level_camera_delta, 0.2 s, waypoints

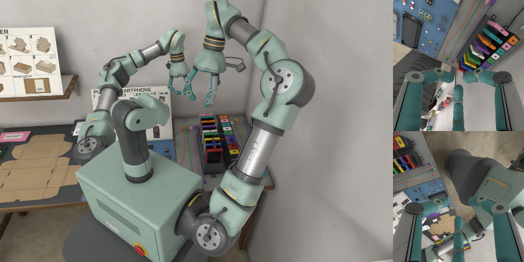R 28 438 658, -16 97 -21, -61 -26 -75, 43, tips 0 -30 147, 26 15 146, -26 15 147. L -49 633 985, 15 97 -20, 40 12 91, 19, tips 0 17 133, 15 -9 133, -15 -9 133. Base. Camera 1002, 1 66 75, 100 -2 0

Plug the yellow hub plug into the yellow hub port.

R500500499500500500501t500500500i500500500m500500500 L500499499500500500501t500500500i500500500m499500500 B498494430
